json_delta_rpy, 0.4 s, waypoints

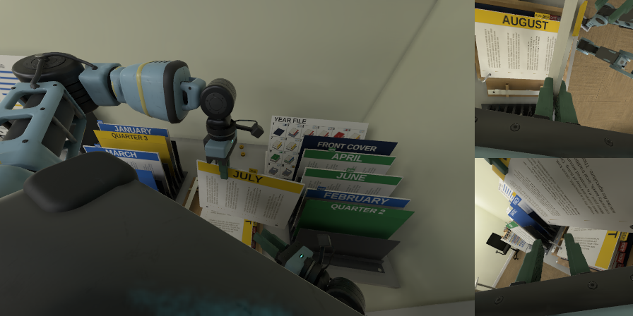R 291 70 197, 25 95 -19, 74 -31 -59, 30. L 350 224 312, -13 -10 -99, -95 -27 15, 5. Base. Head 30 45. Camera 102 41 681, 61 35 -71, 50 -87 0

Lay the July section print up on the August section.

{"right": {"position": {"x": 42.5, "y": 6.7, "z": 71.2}, "rotation": {"roll": -15.7, "pitch": -14.5, "yaw": 11.2}}, "left": {"position": {"x": 55.5, "y": 66.9, "z": 27.0}, "rotation": {"roll": 9.7, "pitch": 2.4, "yaw": -21.5}, "grip": 0.00}}
